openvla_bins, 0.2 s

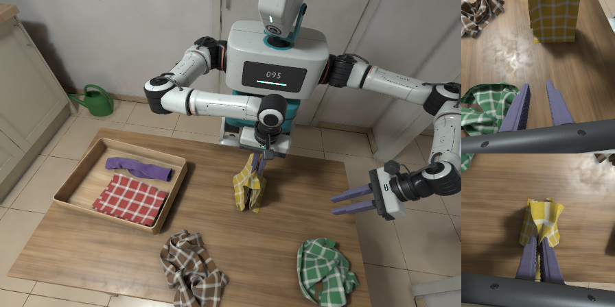R 84 53 756, -6 60 80, -97 -22 9, 8. L 319 157 705, -61 39 69, 17 -79 59, 30. Base. Camera 800, 6 -59 -80

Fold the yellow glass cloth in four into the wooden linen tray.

124 116 111 128 128 128 10 128 128 128 128 128 128 60 128 128 128
